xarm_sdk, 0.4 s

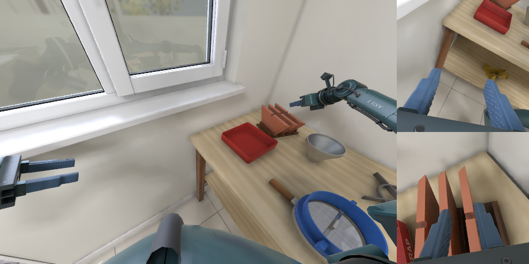R 616 -598 178, 76 4 -64, 6 -100 0, 30. L 348 259 223, 45 -74 -50, -80 -58 14, 56. Base. Head -10 40. Camera 113 -15 498, 75 -13 -64, -17 -98 0
right.set_servo_cartesian([616.1, -597.8, 178.5, 179.6, -49.9, 3.7])
right.set_gripper_position(231)
left.set_servo_cartesian([348.2, 258.7, 222.8, 164.8, -58.9, -41.0])
left.set_gripper_position(433)
base.move(0.0, 0.0, 0.0)
head.move(-9.9, 40.1)

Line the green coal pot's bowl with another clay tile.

right.set_servo_cartesian([618.0, -598.9, 174.0, 179.7, -49.8, 3.3])
left.set_servo_cartesian([347.9, 258.5, 223.1, 164.8, -58.9, -41.1])
